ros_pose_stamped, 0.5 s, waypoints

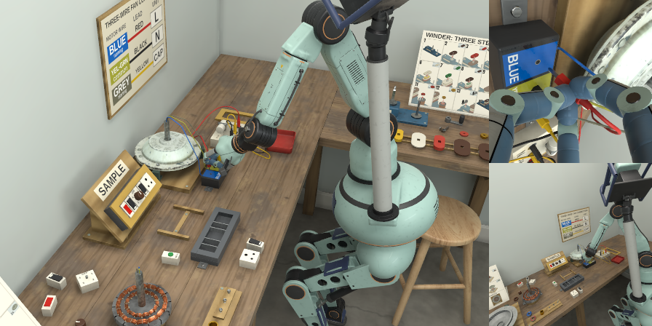R 422 164 868, 67 -26 -70, 64 -29 71, 0, tips 0 -4 142, 10 2 145, -9 2 145. Base. Camera -77 1568 1894, 22 -79 -57, -96 -29 3
pose: {position: {x: 0.4218, y: 0.1637, z: 0.8681}, orientation: {x: 0.770, y: 0.507, z: 0.226, w: 0.315}}
gripper: {position: 0.0000}
thumb: {thumb_x: 0.0000, thumb_y: -0.0036, thumb_z: 0.1424}
index: {index_x: 0.0097, index_y: 0.0018, index_z: 0.1451}
middle: {middle_x: -0.0090, middle_y: 0.0020, middle_z: 0.1454}
base: {forward: 0.0000, left: 0.0000, turn_left: 0.000}

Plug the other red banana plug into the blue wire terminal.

pose: {position: {x: 0.4240, y: 0.1658, z: 0.8657}, orientation: {x: 0.768, y: 0.508, z: 0.228, w: 0.315}}
gripper: {position: 0.0259}
thumb: {thumb_x: 0.0000, thumb_y: 0.0133, thumb_z: 0.1304}
index: {index_x: -0.0199, index_y: -0.0116, index_z: 0.1206}
middle: {middle_x: 0.0219, middle_y: -0.0121, middle_z: 0.1194}
base: {forward: -0.0004, left: 0.0004, turn_left: 0.000}
